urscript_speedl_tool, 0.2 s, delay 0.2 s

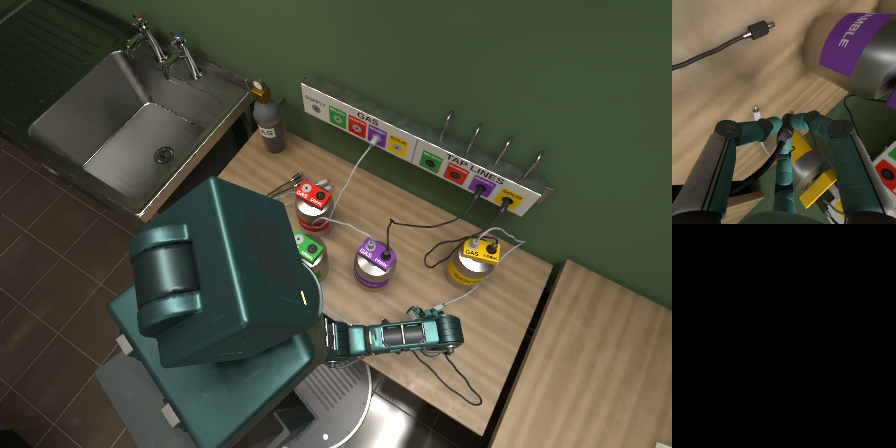R 219 1146 221, 0 80 60, 12 -59 80, 12, tips 0 -12 149, 15 9 151, -12 7 150. Base. Camera 1293, -2 91 41, 100 2 0

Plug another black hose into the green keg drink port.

speedl(in_tool([-0.076, 0.010, 0.002, -0.01, -0.07, 0.10]), a=5)
rq_move(195)
set_thumb([0.000, -0.025, 0.033])
set_index([0.033, 0.018, 0.050])
set_middle([-0.025, 0.010, 0.050])
set_base([-0.075, -0.001, 0.13])
